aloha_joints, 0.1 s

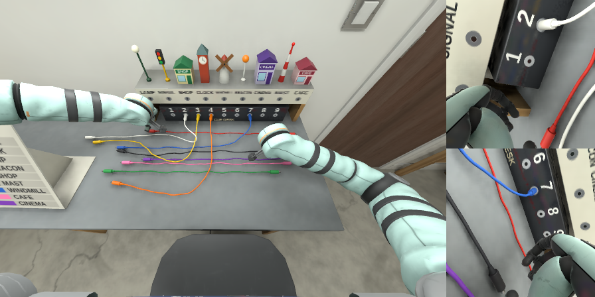R joints 50 42 -48 121 68 -141 105, 487 -195 35, 0 -43 -90, 100 0 0, 23, tips 13 15 90, 14 64 91, 5 37 62. L joints 100 66 -109 104 63 -71 90, 587 297 50, 3 41 -91, -100 7 0, 23, tips 14 -15 90, 14 -64 91, 6 -37 62. Torso joints 195. Base. Head 0 46. Camera 169 1 502, 55 0 -83, 0 -100 0
[1.738, 1.147, -1.895, 1.810, 1.106, -1.236, 1.567, 0.28, 0.014, -0.015, 0.090, 0.014, -0.064, 0.091, 0.006, -0.037, 0.062, 0.867, 0.741, -0.830, 2.105, 1.193, -2.456, 1.828, 0.28, 0.013, 0.015, 0.090, 0.014, 0.064, 0.091, 0.005, 0.037, 0.062, 0.195, 0.000, 0.000, 0.000, 0.003, 0.798]

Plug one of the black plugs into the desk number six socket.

[1.705, 1.136, -1.901, 1.775, 1.091, -1.244, 1.598, 0.29, 0.013, -0.015, 0.090, 0.014, -0.064, 0.091, 0.006, -0.037, 0.062, 0.866, 0.740, -0.830, 2.106, 1.194, -2.457, 1.829, 0.29, 0.013, 0.015, 0.090, 0.013, 0.064, 0.091, 0.005, 0.036, 0.062, 0.195, 0.000, 0.000, 0.000, 0.005, 0.796]
